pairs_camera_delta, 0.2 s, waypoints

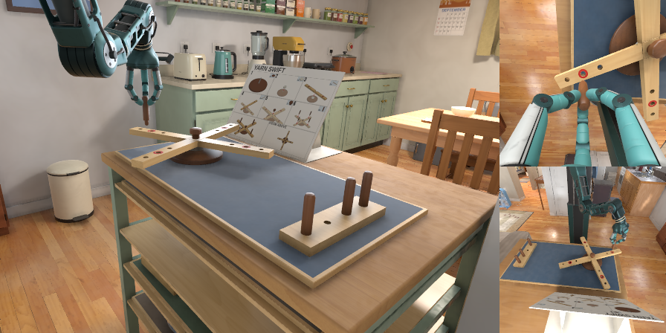R -315 -200 1021, -4 94 33, 23 33 -91, 12, tips 0 -12 151, 13 7 152, -13 8 151. Base. Camera 332, 4 -94 -34

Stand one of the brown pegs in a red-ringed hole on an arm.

position x=+9 y=+15 z=+14 grip=+4 thumb thumb_x=+0 thumb_y=+23 thumb_z=-14 index index_x=-31 index_y=-16 index_z=-24 middle middle_x=+30 middle_y=-16 middle_z=-23 | base forward=+0 left=+0 turn_left=+0.0
